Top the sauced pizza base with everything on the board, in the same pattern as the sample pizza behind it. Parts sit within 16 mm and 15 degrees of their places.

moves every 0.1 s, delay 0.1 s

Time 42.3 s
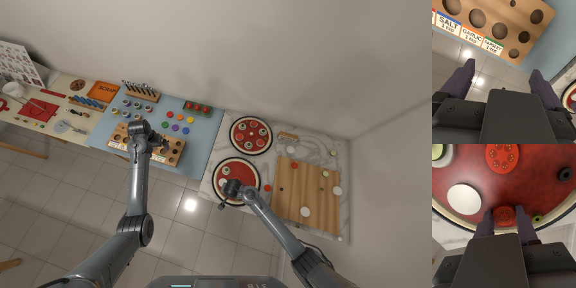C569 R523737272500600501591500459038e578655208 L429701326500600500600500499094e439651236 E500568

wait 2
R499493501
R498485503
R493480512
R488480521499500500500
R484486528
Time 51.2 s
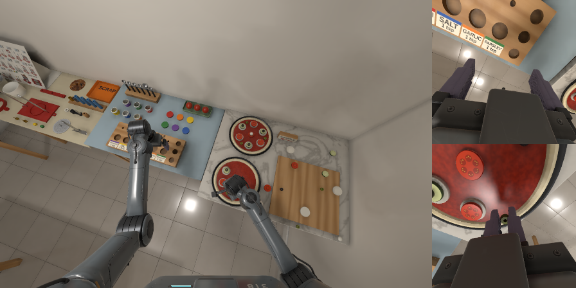C569 R521729273494600497542500409016e566655198 L429701326500600500600500499094e439651236 E500568

R495506503500514500500
R497507502500510500500
R498505501500505500500
hold
R500500500
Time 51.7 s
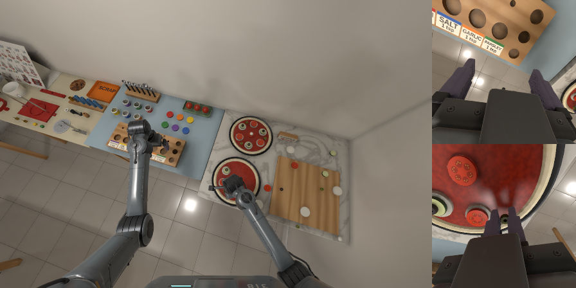C569 R519731274493600498524499403016e565655199 L429701326500600500600500499094e439651236 E500568

hold
R501501500
R501507500501502500500
R500513500501503500500e504500503
R500512499e503501504
R500507500500501500505e501500502
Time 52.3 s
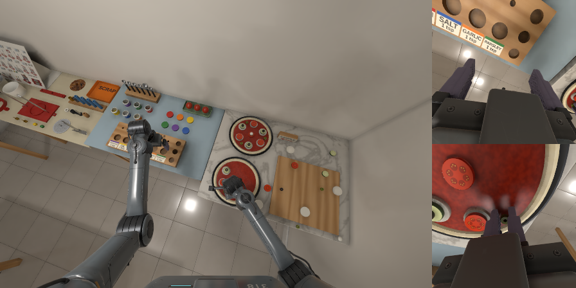C569 R519736274494600499521500402016e566655200 L429701326500600500600500499094e439651236 E500568

R500503501e500500501
hold
hold
hold
hold
R501493499
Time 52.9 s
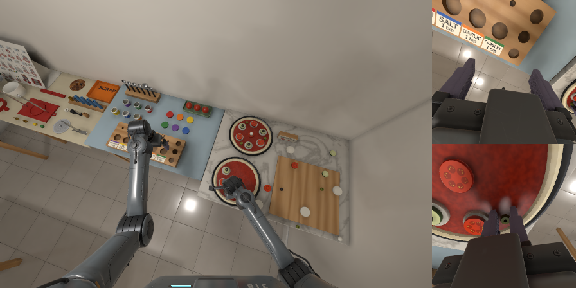C569 R519736274493600499521500402021e566655200 L429701326500600500600500499094e439651236 E500568

R504485498500500500538
R515481494500503500500
R526481489500506499500
R537485485500508498500
R543489483500508498500
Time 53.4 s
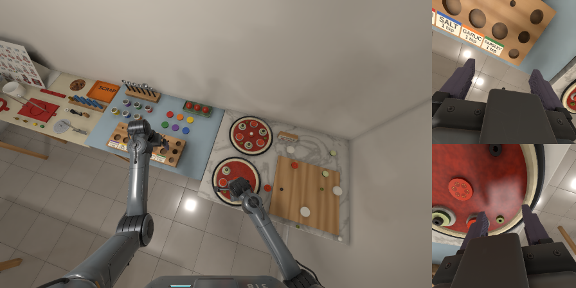C569 R532727269495600500512500401059e570654190 L429701326500600500600500499094e439651236 E500568

R546494482500508498500
R546498482500509498500
R546502482500509498500
R544505482500509498500
R538508485500508498500e500493483
